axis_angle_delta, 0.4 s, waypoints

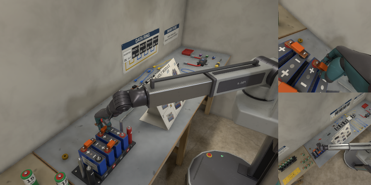R 636 600 127, 1 0 -100, 100 2 1, 21, tips 15 27 123, 24 63 123, 6 63 124, -8 29 64, -17 31 56. Base. Camera 139 1043 762, 46 -70 -55, -84 -55 0

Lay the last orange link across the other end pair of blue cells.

position: -0.1 0.0 0.0; gripper: 3.4; thumb: 0.0 -0.3 -0.1; index: 0.0 0.9 0.0; middle: 0.0 1.0 -0.1; ring: -0.1 0.1 1.0; little: 0.0 0.0 0.6
base: 0.0 0.0 0.0
